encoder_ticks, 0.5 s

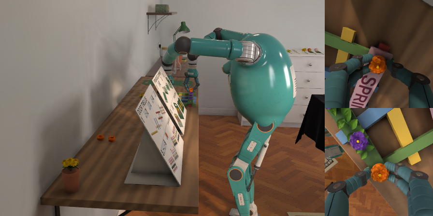R joints 100 58 -99 109 -89 65 -96, 436 -158 43, 0 0 -100, 97 -24 0, 21, tips 0 -19 144, 12 18 146, -12 19 146. L joints 101 49 -99 89 -82 66 94, 512 141 43, 2 0 -100, 82 58 1, 21, tips 0 20 145, 12 -18 146, -12 -19 146. Torso joints 469. Base. Camera -226 2183 582, 34 -90 -27, -94 -35 1
3189,2703,916,3285,1039,2784,961,21,0,-19,144,12,18,146,-12,19,146,3196,2605,919,3064,1112,2793,3118,21,0,20,145,12,-18,146,-12,-19,146,469,0,0,2048

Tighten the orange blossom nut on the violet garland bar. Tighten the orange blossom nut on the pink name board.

3198,2703,913,3292,1032,2784,1671,6,0,-1,137,12,4,141,-12,4,141,3174,2611,961,3067,1090,2818,2431,6,0,5,140,12,-8,143,-12,-6,142,467,0,0,2048
